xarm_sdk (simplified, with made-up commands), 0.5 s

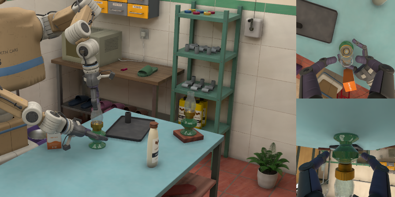R 483 139 787, 5 88 -47, -100 6 0, 85, tips 0 -51 146, 0 50 147. L 483 147 899, 10 9 -99, 68 -73 0, 43, tips 0 31 130, 0 -29 131. Base. Camera 1715 -988 1542, -61 71 -34, 75 66 3
right.set_servo_cartesian([482.9, 138.8, 786.9, -179.9, 61.8, -93.4])
right.set_gripper_position(572)
right.move_thumb(0.0, -51.5, 145.7)
right.move_index(0.0, 50.0, 146.5)
left.set_servo_cartesian([483.0, 147.1, 899.2, 179.9, -7.9, 43.1])
left.set_gripper_position(292)
left.move_thumb(0.0, 31.2, 129.8)
left.move_index(0.0, -28.6, 130.8)
base.move(0.0, 0.0, 0.0)

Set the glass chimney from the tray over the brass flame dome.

right.set_servo_cartesian([483.1, 108.2, 805.8, -179.9, 61.8, -93.4])
right.set_gripper_position(640)
right.move_thumb(0.0, -56.5, 145.7)
right.move_index(0.0, 55.2, 146.5)
left.set_servo_cartesian([473.9, 158.0, 930.1, 179.9, -7.9, 43.1])
left.set_gripper_position(317)
left.move_thumb(0.0, 32.3, 129.8)
left.move_index(0.0, -31.8, 130.6)
